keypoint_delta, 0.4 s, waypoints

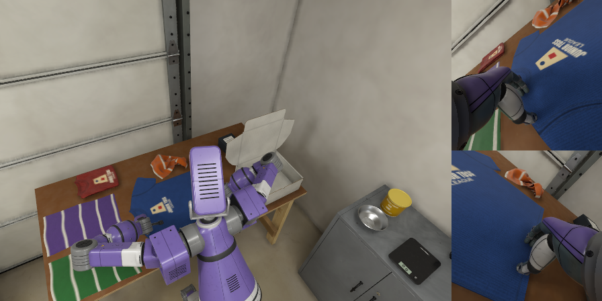R 27 1372 966, 0 100 0, -51 0 86, 49, tips 15 15 125, 21 79 125, 4 79 125, -12 80 122. L -338 1373 750, 0 100 0, 51 0 -86, 50, tips 15 -14 124, 21 -79 125, 4 -80 125, -12 -80 122. Base. Camera 1390, 5 70 71, 100 -8 0

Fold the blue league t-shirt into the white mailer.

R499505500505499496499499504t500499500i500500500m500501501r500500500 L500504499498501504502501497t500500500i500499500m500500500r500500500 B500500500
